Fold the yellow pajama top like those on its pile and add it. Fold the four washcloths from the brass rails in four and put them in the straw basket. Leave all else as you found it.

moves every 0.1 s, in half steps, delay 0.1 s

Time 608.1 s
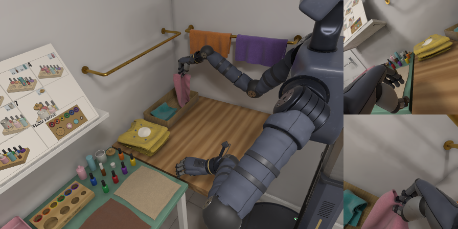C535 R503661573472595515428469562000t521536625i525550626m503544624r488547622l472549609e595662518 L500704425464589527588542478031t515476624i521430626m504430625r487429622l472427609e520641334

R502466499e498468496 L500466500e500468500
R502452499e497456499 L500452500e499454498
R502446499e497452504 L502446499e498452496
R500450500e497454504 L502452499e499454498
R500454500e498456501 L500454500e499456498
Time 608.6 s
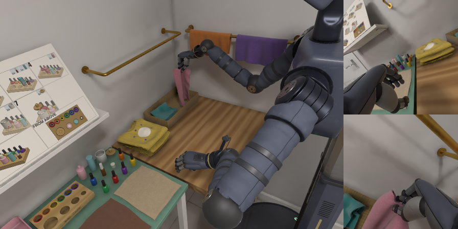C535 R503653573472595515428469562000t521536625i525550626m503544624r488547622l472549609e594654518 L501696425464589527588542478031t515476624i521430626m504430625r487429622l472427609e520632334

R500460500e500458500 L498460501e500458500
R500466500e504460498 L500466500e501462502
R500482500e505472496 L500482500e502474504
Re503490496
hold
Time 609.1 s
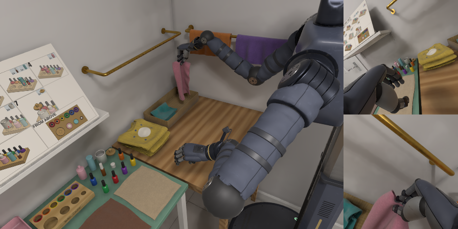C535 R503641573472595515428469562000t521536625i525550626m503544624r488547622l472549609e594644517 L500685425464589527588542479031t515476624i521430626m504430625r487429622l472427609e520622334

hold
L500498500
hold
hold
hold
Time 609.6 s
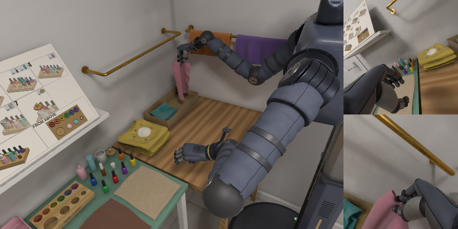C535 R503642573472595515428469562000t521536625i525550626m503544624r488547622l472549609e594644517 L500685425464589527588542478031t515476624i521430626m504430625r487429622l472427609e520622334

R498500496499502498500
R496500487496504497500e498498501
R491502471494504496500e500498504
R489502459491506495500e498496505
R486504447486510493500e493494503
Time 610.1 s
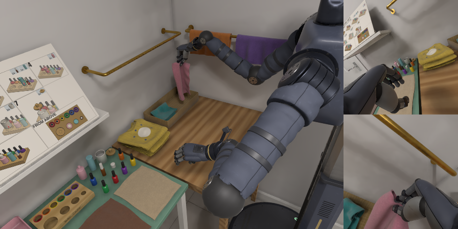C535 R502642570474596513429472564000t521536625i525550626m503544624r488547622l472549609e594643518 L500685425464589527588542478031t515476624i521430626m504430625r487429622l472427609e520622334

R485506436483516493500t497524491i495486494e489490505
R484508425480520492500t498528488i494483493m501495498e485488505
R484510417478524491500t499532485i493482492m502494497e480484505
R488512410473528491500t499536482i493481490m502493496e478482504
R493516406469532490500t501540479i495478489m501492495e476482500
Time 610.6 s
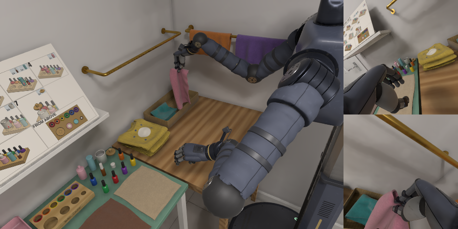C535 R498644551481598501439487578000t519536625i523549625m504544624r488547622l472549609e591641519 L500685425464589527588542478031t515476624i521430626m504430625r487429622l472427609e520622334

R499518405466536494500t503542476i496475487m500491494e477486498
R503520405464540495500i496474486e481490493
R510522409465542497500e487496491
R514522413465542501500e495502489
R518524418466542503500t503541476e504510489
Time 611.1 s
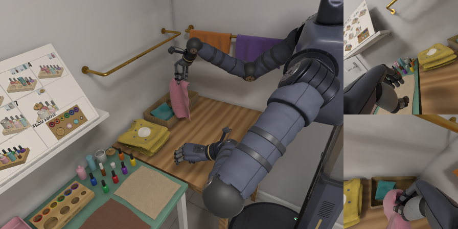C535 R498649526482596478468516594000t518537624i522550626m504544624r488547622l472549609e586638517 L500685425464589527588542479031t515476624i521430626m504430625r487429622l472427609e520622334

R522524425469540504500e509514491
R525524432472538507500e516518492
R527522441475536508500e523520491
R529520449477532507500e525520492
R527518458481528507500e525518497
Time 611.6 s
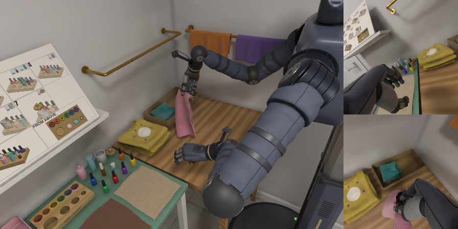C535 R504655506466586462501540592000t518538624i522550626m504545624r488547622l472549609e589642515 L500685425464589527588542478031t515476624i521430626m504430625r487429622l472427609e520622334

R524516466486524507500t503538480i496476488m501491495e524516500
R520512473489518505500t501531485i497480490m501493496e521512499
R515508480491514504500t500523490i497484493m500495497e515508499
R510506489495508503500t499521492i498486494m499496498e511506499
R505502496e504504500
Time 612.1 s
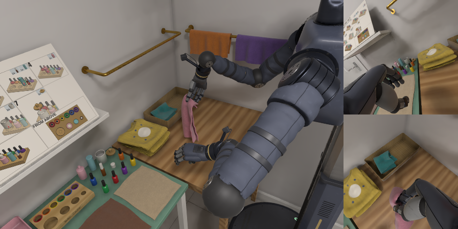C535 R509659497454579460516552584000t519537624i523550626m505546625r488547622l472549609e595646514 L500685425464589527588542479031t515476624i521430626m504430625r487429622l472427609e520622334

hold
Ri492488495
R500500500
hold
Ri499485494
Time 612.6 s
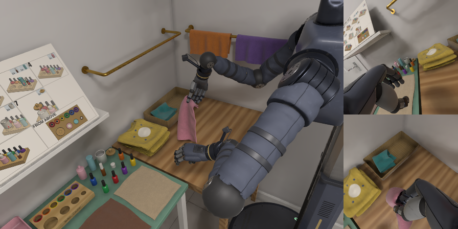C535 R510659496453579460517553583000t517537625i520551626m504546625r488547622l472549609e596646514 L500685425464589527588542478031t515476624i521430626m504430625r487429622l472427609e520622334

hold
hold
hold
hold
hold
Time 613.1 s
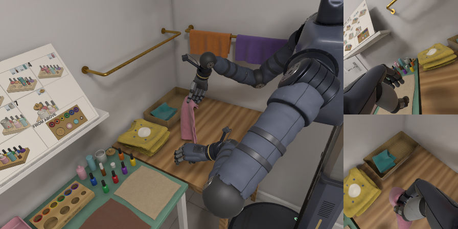C535 R510659496453579460517553583000t517537625i517551626m504546625r488547622l472549609e596646514 L500685425464589527588542478031t515476624i521430626m504430625r487429622l472427609e520622334

hold
hold
hold
hold
hold
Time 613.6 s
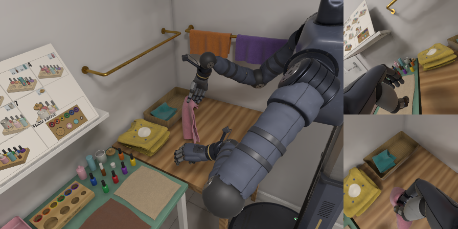C535 R510659496453579460517553583000t517537625i517551626m504546625r488547622l472549609e596646514 L500685425464589527588542478031t515476624i521430626m504430625r487429622l472427609e520622334

hold
hold
hold
hold
hold
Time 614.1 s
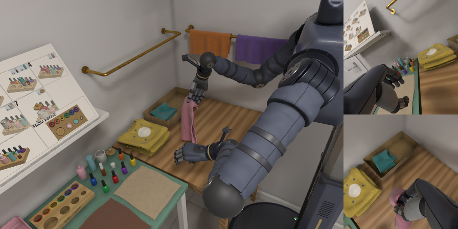C535 R510659496453579460517553583000t517537625i517551626m504546625r488547622l472549609e596646514 L500685425464589527588542478031t515476624i521430626m504430625r487429622l472427609e520622334

hold
hold
hold
hold
hold
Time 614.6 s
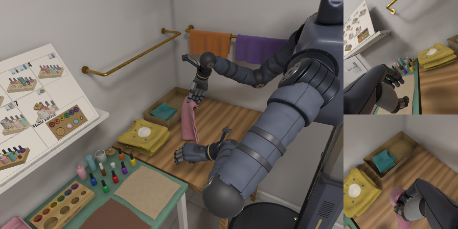C535 R510659496453579460517553583000t517537625i517551626m504546625r488547622l472549609e596646514 L500685425464589527588542478031t515476624i521430626m504430625r487429622l472427609e520622334

hold
hold
hold
hold
hold
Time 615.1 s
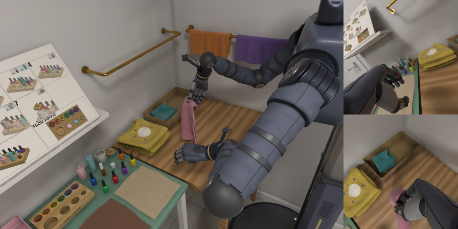C535 R510659496453579460517553583000t517537625i517551626m504546625r488547622l472549609e596646514 L500685425464589527588542478031t515476624i521430626m504430625r487429622l472427609e520622334

hold
hold
hold
hold
hold
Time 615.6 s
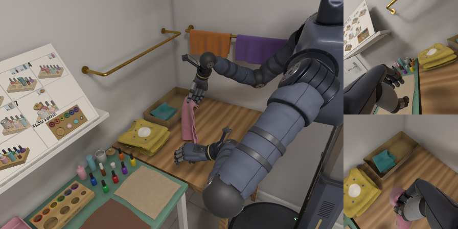C535 R510659496453579460517553583000t517537625i517551626m504546625r488547622l472549609e596646514 L500685425464589527588542478031t515476624i521430626m504430625r487429622l472427609e520622334

hold
hold
hold
hold
hold
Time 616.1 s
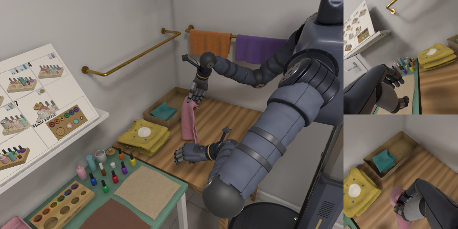C535 R510659496453579460517553583000t517537625i517551626m504546625r488547622l472549609e596646514 L500685425464589527588542478031t515476624i521430626m504430625r487429622l472427609e520622334

hold
hold
hold
hold
hold
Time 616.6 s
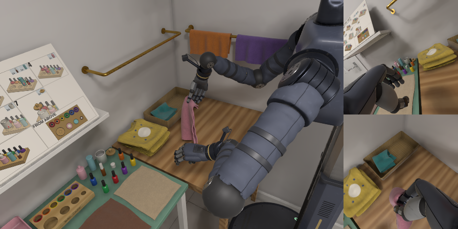C535 R510659496453579460517553583000t517537625i517551626m504546625r488547622l472549609e596646514 L500685425464589527588542478031t515476624i521430626m504430625r487429622l472427609e520622334

hold
hold
hold
hold
hold
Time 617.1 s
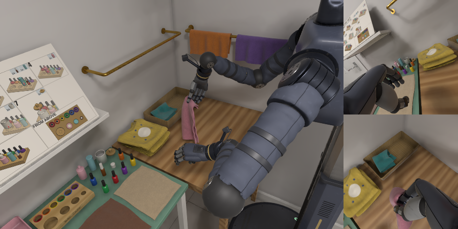C535 R510659496453579460517553583000t517537625i517551626m504546625r488547622l472549609e596646514 L500685425464589527588542478031t515476624i521430626m504430625r487429622l472427609e520622334

hold
hold
hold
hold
hold
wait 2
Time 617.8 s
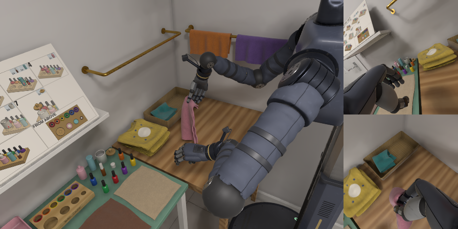C535 R510659496453579460517553583000t517537625i517551626m504546625r488547622l472549609e596646514 L500685425464589527588542478031t515476624i521430626m504430625r487429622l472427609e520622334

hold
hold
hold
hold
hold
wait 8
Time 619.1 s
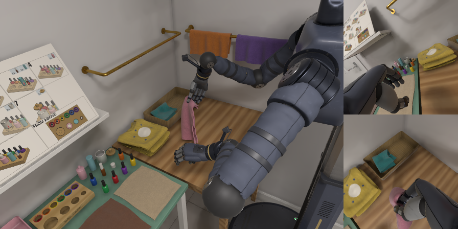C535 R510659496453579460517553583000t517537625i517551626m504546625r488547622l472549609e596646514 L500685425464589527588542478031t515476624i521430626m504430625r487429622l472427609e520622334

hold
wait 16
R503504507500502500500
R515520526497504499500e523512498
R534544552497506495500e548526493
R553566574498510492500e568534490
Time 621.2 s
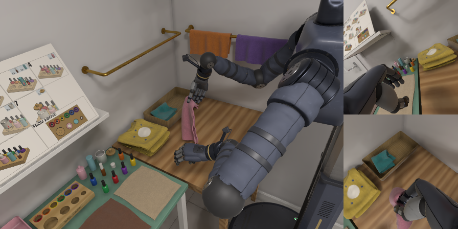C535 R511661498453579460518553583000t517537625i517551626m504546625r488547622l472549609e598647514 L500685425464589527588542479031t515476624i521430626m504430625r487429622l472427609e520622334

R566570582500510491500e574532489
R560558569503508492500e565524491
R540534541502506495500t501524490i502483493m501494497e539512494
R516514515t502527488i502482492m501494496e514504498
Rt500523491i501484494m501495497e502500499
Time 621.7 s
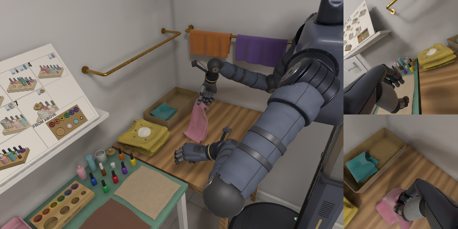C535 R524676516455581463527552581000t517537625i519551626m504546625r488547622l472549609e613654512 L501685425464589527588542478031t515476624i521430626m504430625r487429622l472427609e520622334

R497500499502500499500t499521492i499485494
hold
hold
hold
hold
